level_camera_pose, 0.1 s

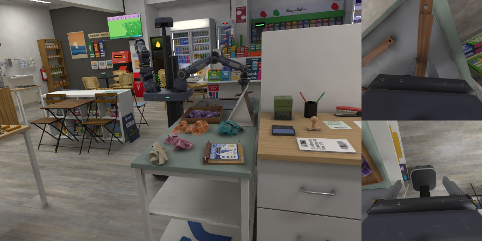R -304 270 2176, 0 100 0, -95 0 32, 110. L 579 478 2410, 0 100 0, 57 0 -82, 27. Base. Camera 576, -2 28 96, 100 8 0
R424568794500600500405500532110 L645619852500600500557500418027 B500500500

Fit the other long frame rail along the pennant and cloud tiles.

L639615851500600500523500403019
